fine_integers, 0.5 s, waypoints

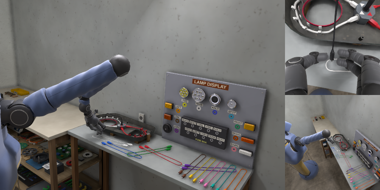R 508 -636 35, 39 -34 -85, -67 -75 0, 23, tips 0 -24 159, 15 22 160, -15 22 160. Base. Camera -1273 -596 832, 94 -19 -28, -19 -98 4
50776,-63588,3485,26679,-10189,7479,2334,0,-2351,15863,1517,2250,16032,-1517,2216,16006,0,0,0

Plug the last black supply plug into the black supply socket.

51388,-64124,2009,26753,-10245,7394,2315,0,-2377,15908,1517,2244,16040,-1517,2254,16042,-5,-2,-7
